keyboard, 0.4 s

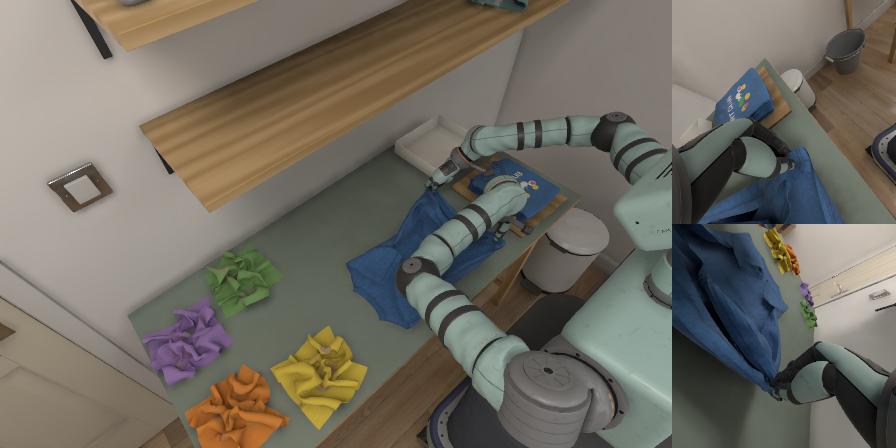R 235 856 797, -17 95 25, -88 -3 -47, 0, tips 11 36 105, 18 40 105, 3 40 106. L 372 854 605, -19 96 -22, -64 -28 -71, 0, tips 12 -40 103, 16 -52 105, 4 -51 105. Base. Camera 1720, -5 78 62, 100 7 0

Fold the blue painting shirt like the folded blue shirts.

R> d17 f36 w14 k2 l1 L> d17 f37 w14 k3 j3
